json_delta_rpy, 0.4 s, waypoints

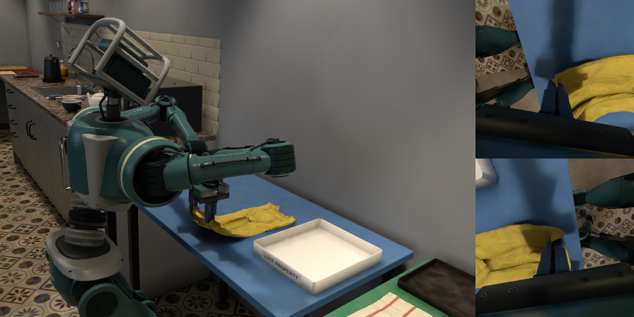R 302 -102 887, -3 0 -100, -100 2 3, 4. L 307 11 888, -4 0 -100, 92 -39 -3, 4. Base. Camera -407 -1133 1507, 59 75 -31, 79 -60 5

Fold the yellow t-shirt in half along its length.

{"right": {"position": {"x": -3.0, "y": -0.6, "z": 10.1}, "rotation": {"roll": -0.2, "pitch": 1.2, "yaw": 0.0}, "grip": 0.03}, "left": {"position": {"x": -4.0, "y": -0.2, "z": 9.4}, "rotation": {"roll": -0.1, "pitch": 1.1, "yaw": 0.4}, "grip": 0.02}, "base": {"forward": 0.0, "left": -0.1, "turn_left": 0.0}}
